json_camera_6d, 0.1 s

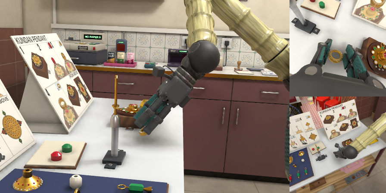R 1 67 855, -67 74 11, -7 -21 98, 44. Camera 1152, 4 -98 -21
{"arm": {"position": [0.001, 0.067, 0.855], "rotation": [-0.741, -0.643, -0.192, -0.073, -0.207, 0.976], "gripper": 0.044}}

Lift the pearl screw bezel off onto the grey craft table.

{"arm": {"position": [-0.001, 0.070, 0.861], "rotation": [-0.627, -0.749, -0.214, -0.074, -0.217, 0.974], "gripper": 0.036}}
